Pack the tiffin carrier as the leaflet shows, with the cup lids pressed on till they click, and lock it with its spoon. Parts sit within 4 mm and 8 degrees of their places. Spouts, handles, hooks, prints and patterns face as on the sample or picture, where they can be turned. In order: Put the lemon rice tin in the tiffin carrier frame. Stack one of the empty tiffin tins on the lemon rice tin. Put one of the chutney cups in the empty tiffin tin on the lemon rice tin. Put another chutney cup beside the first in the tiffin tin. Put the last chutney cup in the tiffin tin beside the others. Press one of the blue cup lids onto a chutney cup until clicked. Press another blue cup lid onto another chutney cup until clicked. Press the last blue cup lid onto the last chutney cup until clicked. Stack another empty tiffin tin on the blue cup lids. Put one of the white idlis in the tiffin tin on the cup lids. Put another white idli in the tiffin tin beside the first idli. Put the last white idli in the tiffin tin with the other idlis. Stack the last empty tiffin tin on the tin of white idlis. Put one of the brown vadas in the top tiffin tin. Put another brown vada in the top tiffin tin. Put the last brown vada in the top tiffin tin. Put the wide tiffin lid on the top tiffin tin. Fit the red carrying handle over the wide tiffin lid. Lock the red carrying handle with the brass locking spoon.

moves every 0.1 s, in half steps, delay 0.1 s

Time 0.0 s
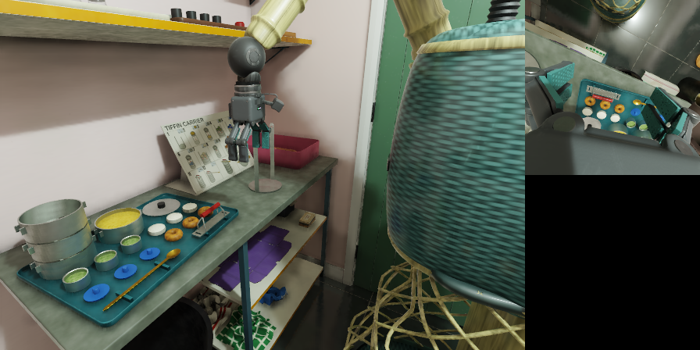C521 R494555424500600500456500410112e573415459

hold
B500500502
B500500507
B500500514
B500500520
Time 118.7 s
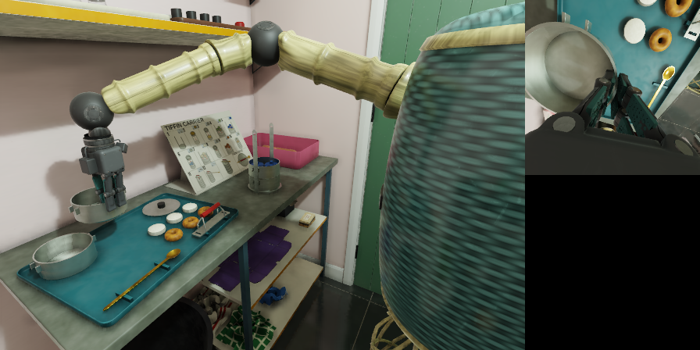C521 R407581418498600501588503453007e511485473

R566478581501502501500e569474567
R566478581e572476564
R566480581501502501500e575478561
R566478581503502503500e576480557
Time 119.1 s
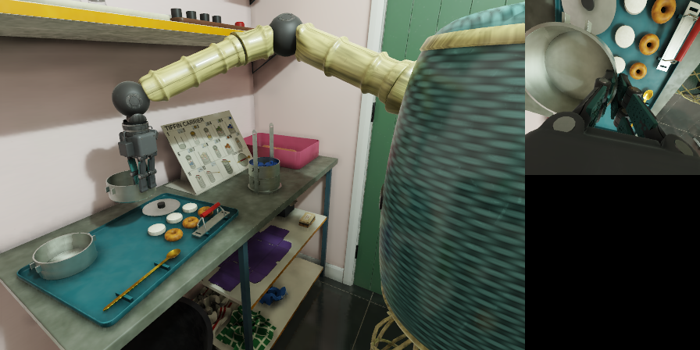C521 R421576436496600502587504452007e528480488

R566478578e579482554
R566478578503500500500e579488552
R566478581503502503500e584490550
R566478581503502503500e587492547
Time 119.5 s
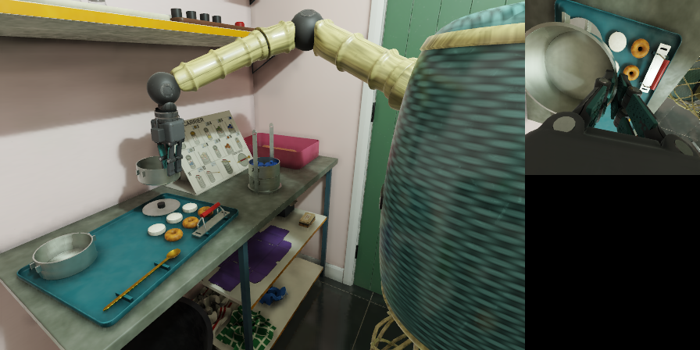C521 R438571456493600503587507451007e546477501

R564476579503502503500e587496545
R564478579
R564478579503500503500
R564478579503502503500e591504535
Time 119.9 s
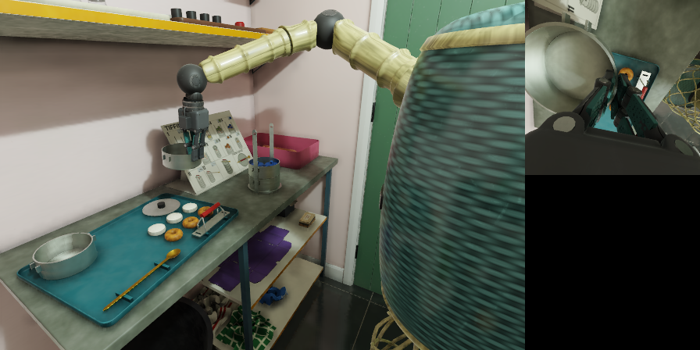C521 R450567472492600504586509450007e566476511

R566478578503502503500e590512533
R564478579e590512531
R566478578504502502500e588514526
R565478577e589518523
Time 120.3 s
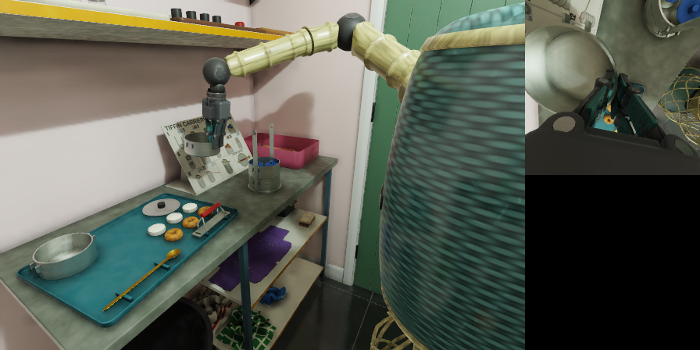C521 R464562490489599506585512449007e586479518

R567478577501502501500
R570474574501500501500
R576470563503500503500
R582468549503500503500e600534512
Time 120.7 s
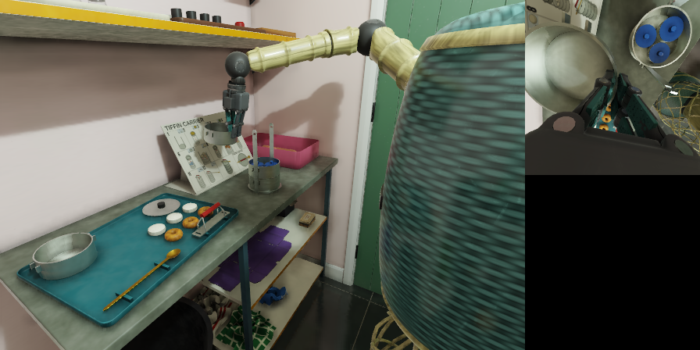C521 R480558507487599507585514449007e607484522

R588466532e600542510
R590466519503498500500
R572470506503498500500
R548478498
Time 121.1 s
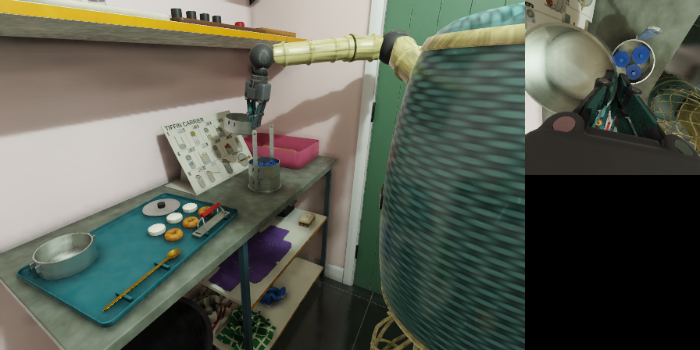C521 R500550515485598508585517450007e628493524

R521490496501500499500
R506496497
hold
hold
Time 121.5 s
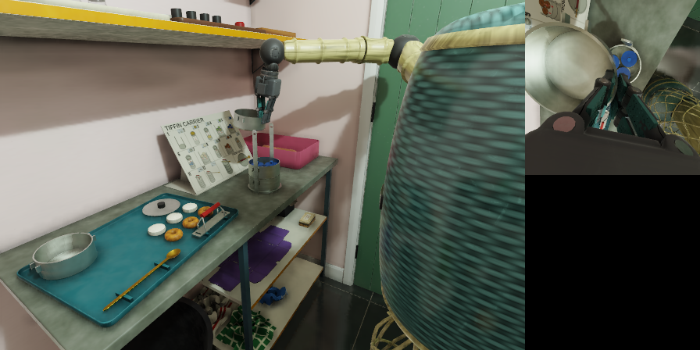C521 R503549514485599509585517450007e631494524

hold
hold
R497498497
R499496496
hold
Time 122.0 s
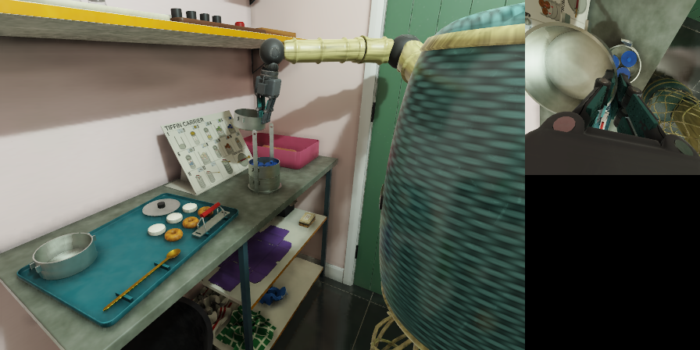C521 R503549514485599509585517450007e631494524

R500498497
hold
hold
R512504492493500490500
R524510485486500477500
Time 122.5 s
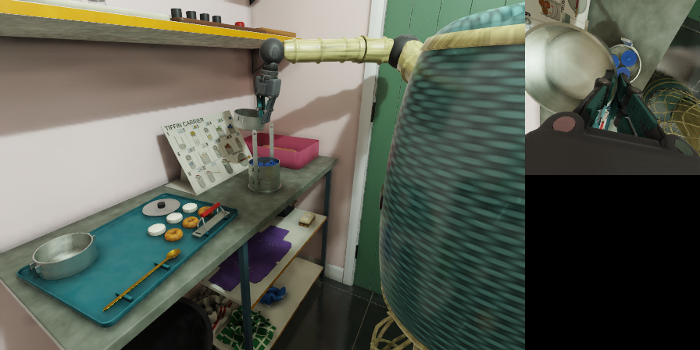C521 R504549513489599506585513450007e630494524

R535510478488500478500
R540506473493500487500
R542502474496500496500
R533500480499500499500e527524502
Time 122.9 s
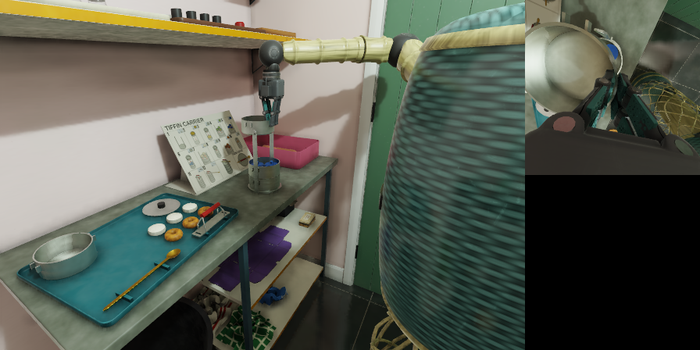C521 R513551509499600500586501449007e632495524

R516500488
hold
R500508497
R500518497
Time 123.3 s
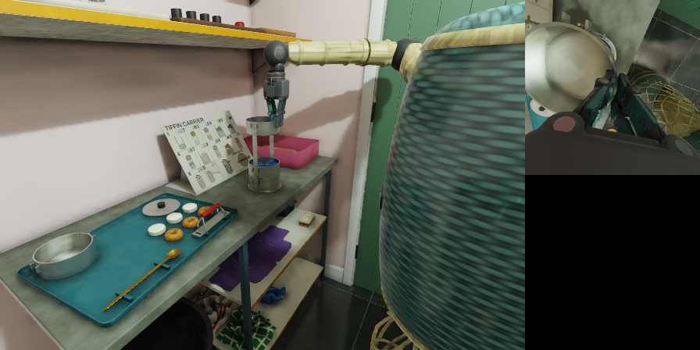C521 R515552507500600500586500449007e634497524

R499522499
R499520499
R499512499
hold
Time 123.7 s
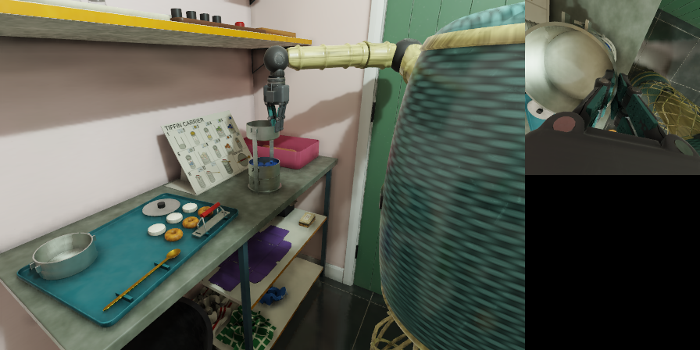C521 R515556507500600500586500449007e634498524

hold
hold
R500518497500500500500
R499542496499500499500
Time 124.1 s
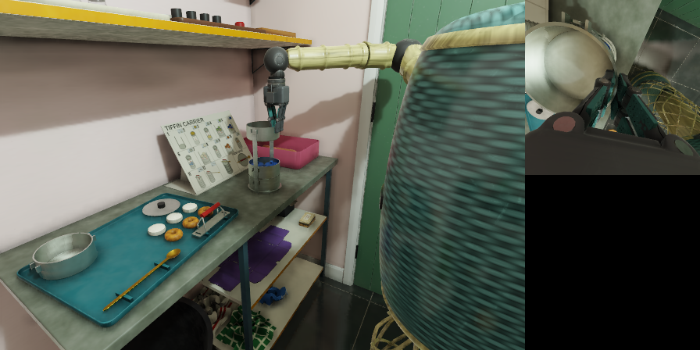C521 R515558507500600500586500449007e634498524

R499566499
R499580499
R500576497e496524507
R500560497e494522506
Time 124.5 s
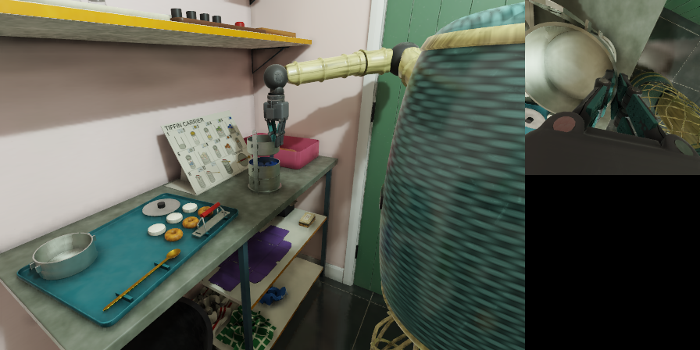C521 R515574507501600499586499449007e632502526

R500542497
R500526497
R500512497
R500504497500500500513
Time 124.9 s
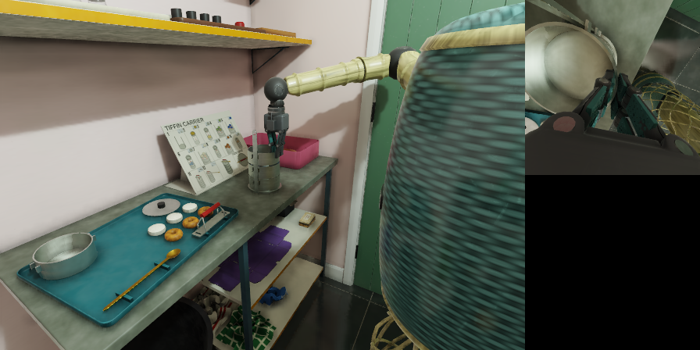C521 R515581507501600499586499449007e632504526

hold
hold
R499498499
hold
hold
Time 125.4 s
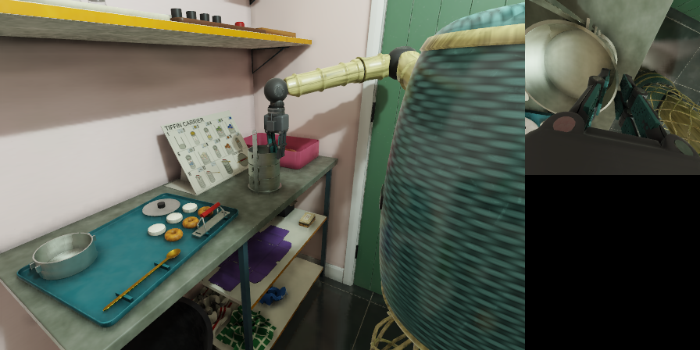C521 R515581507501600499586499449020e632504526

R500478500
R500460497500500500539
R499452493
R498458483500502500500
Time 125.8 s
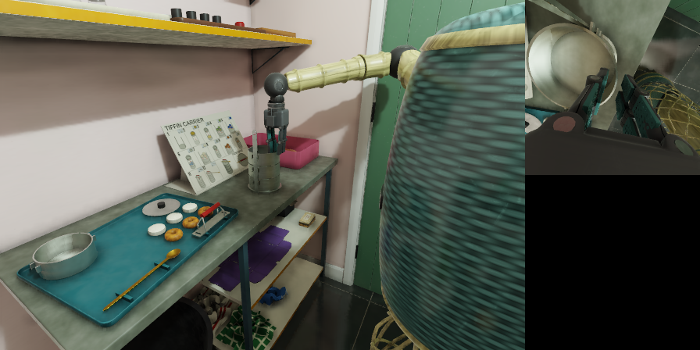C521 R515573506500600499586499448058e632502526

R496470452500508500500
R489486422500512500500e475478499
R474498406500514500500
R460508403499516501500
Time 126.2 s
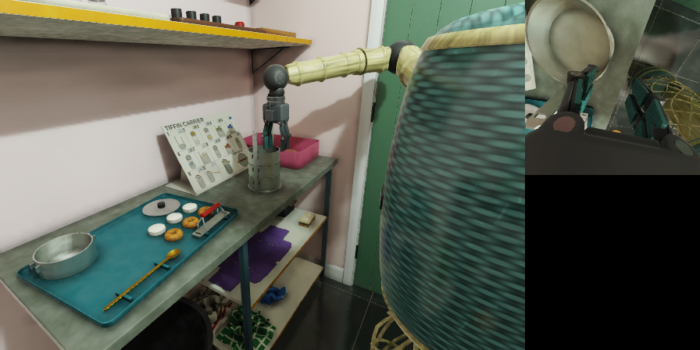C521 R512570492500600500581500442059e627496525

R440516414499516501500
R423524427497514500500e388454493
R411528438496514501500
R407530445497512503500
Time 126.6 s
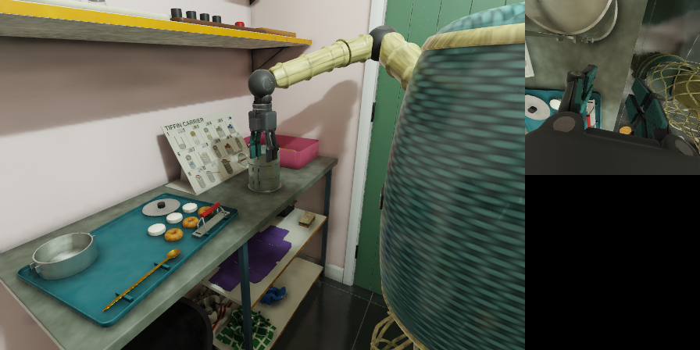C521 R497575475500600498574499433059e603485523

R407528448498512504500e383476479
R405530449498512504500e385488477
R405532449497512503500e386494473
R405534449497512503500e389498470
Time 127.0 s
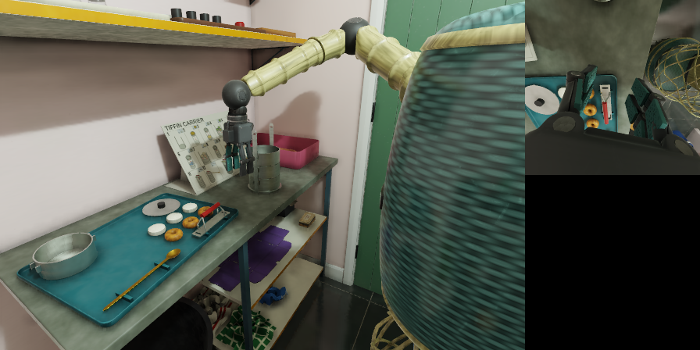C521 R474583462499600497567499426059e577481516

R406534451500512503500e393502466
R406532451498512504500e395508462
R406532451498512504500e399514461
R404532451498512504500e401516456
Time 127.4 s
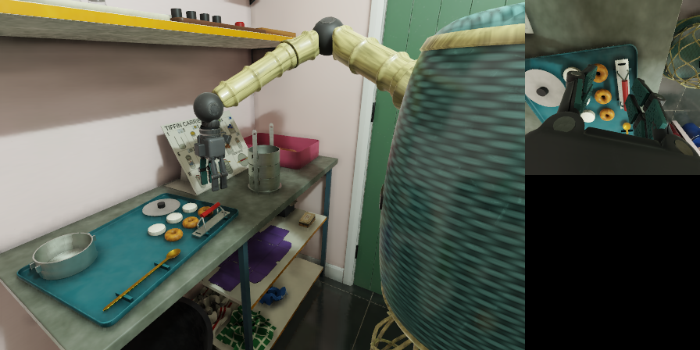C521 R457589452498600497561499420059e553482508

R404534451500512503500e402518452
R405534449500512503500e406522451
R406534451500512503500e412524448
R405532452498512504500e415530445
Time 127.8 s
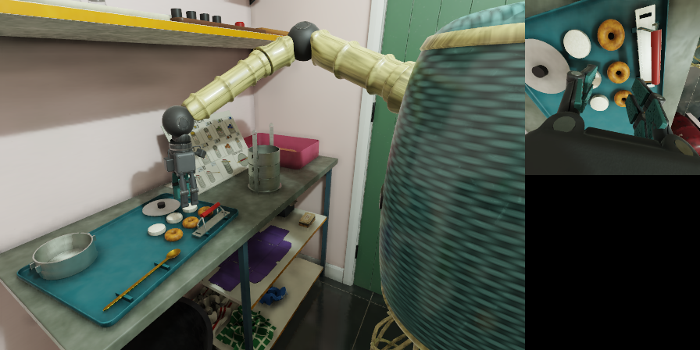C521 R436597441497600497553499415059e532487496

R406532451498512504500e419532444
R409532454501510504500e424532443
R429526463501508504500e439530453
R450518473500506503500
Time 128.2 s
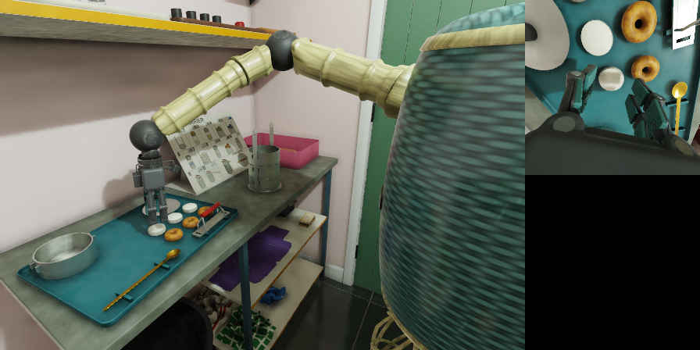C521 R418603431495600497546500411059e516494484

R473508489500504503500
hold
hold
hold
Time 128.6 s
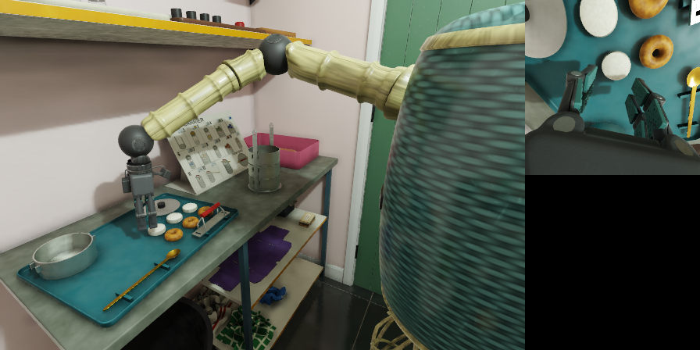C521 R414604429494600497545500411059e514495482

hold
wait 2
R501500501
hold
hold
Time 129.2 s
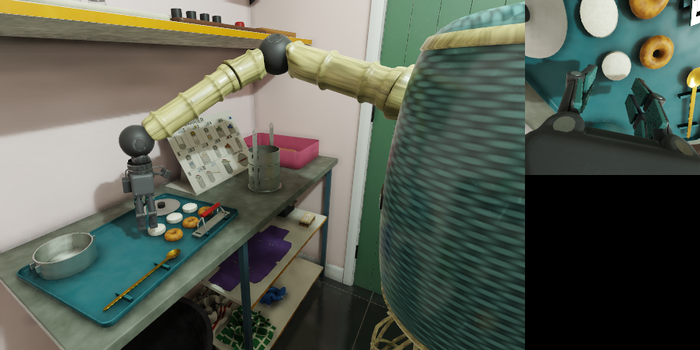C521 R415604430494600497545500411059e514495482

hold
R500514500
R500528500
R500534500
R500530500
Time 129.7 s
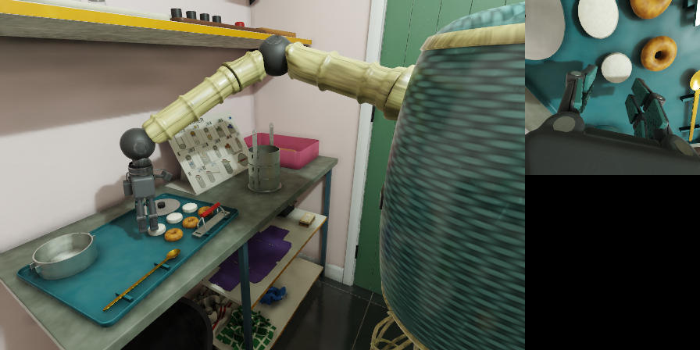C521 R415608430494600497545500411059e513497481

R500516500
hold
hold
R500500500500500500490
